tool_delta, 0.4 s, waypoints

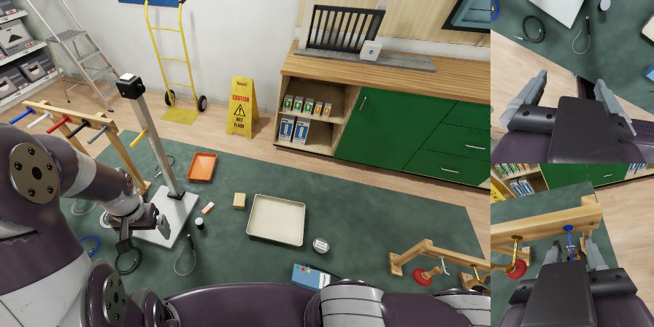R 752 731 163, 26 58 77, 95 -1 -31, 46. L -267 584 258, 0 100 0, 100 0 4, 94. Base. Camera 900, 0 75 66, 100 0 0

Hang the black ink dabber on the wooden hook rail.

R489499480500500500500 L500500500500500500500
